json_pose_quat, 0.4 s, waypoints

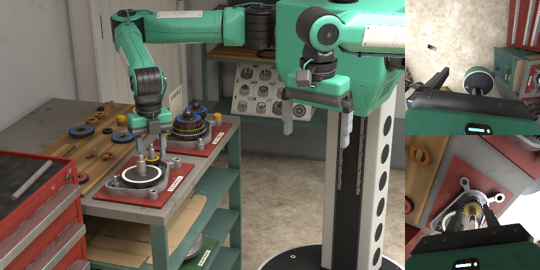R 526 -319 63, 0 0 -100, -85 53 0, 50. L 675 236 306, 0 0 -100, 0 -100 0, 110. Base. Camera 1765 771 836, -74 -55 -40, -58 81 -3
{"right": {"position": [0.526, -0.319, 0.063], "rotation": [0.001, 0.484, -0.875, 0.002], "gripper": 0.050}, "left": {"position": [0.675, 0.236, 0.306], "rotation": [0.000, -1.000, -0.001, 0.001], "gripper": 0.110}, "base": [0.000, 0.000, 0.000]}

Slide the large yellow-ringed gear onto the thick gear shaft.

{"right": {"position": [0.504, -0.338, 0.127], "rotation": [0.000, 0.484, -0.875, 0.003]}, "left": {"position": [0.675, 0.237, 0.306]}}
